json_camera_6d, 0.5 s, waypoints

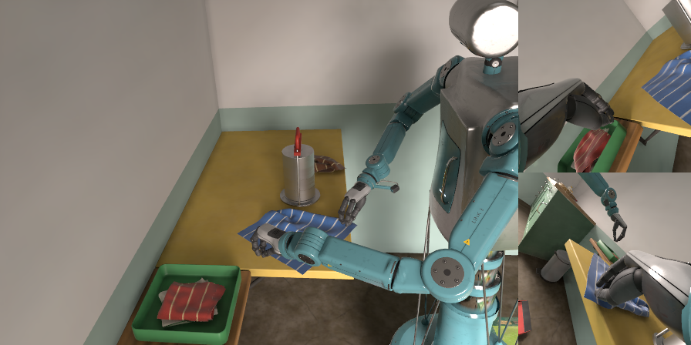R 291 162 1410, -27 95 16, -68 -7 -73, 2, tips 15 38 124, 21 56 126, 4 55 125. L 11 212 1147, -26 63 73, 66 67 -34, 0, tips 15 -42 124, 21 -52 126, 4 -52 125. Base. Camera 865, -8 -87 -48
{"right": {"position": [0.291, 0.162, 1.410], "rotation": [0.678, 0.309, -0.667, -0.682, -0.071, -0.727], "gripper": 0.002, "thumb": [0.015, 0.038, 0.124], "index": [0.021, 0.056, 0.126], "middle": [0.004, 0.055, 0.125]}, "left": {"position": [0.011, 0.212, 1.147], "rotation": [0.707, -0.391, 0.589, 0.657, 0.672, -0.343], "gripper": 0.000, "thumb": [0.015, -0.042, 0.124], "index": [0.021, -0.052, 0.126], "middle": [0.004, -0.052, 0.125]}, "base": [0.000, 0.000, 0.000]}

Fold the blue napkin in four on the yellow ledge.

{"right": {"position": [0.294, 0.152, 1.405], "rotation": [0.636, 0.334, -0.696, -0.711, -0.098, -0.696], "gripper": 0.018, "thumb": [0.014, 0.025, 0.126], "index": [0.021, 0.058, 0.125], "middle": [0.004, 0.057, 0.125]}, "left": {"position": [0.041, 0.229, 1.149], "rotation": [0.751, -0.371, 0.547, 0.594, 0.742, -0.312], "gripper": 0.002, "thumb": [0.015, -0.034, 0.125], "index": [0.022, -0.061, 0.126], "middle": [0.004, -0.060, 0.125]}, "base": [0.000, 0.000, 0.000]}
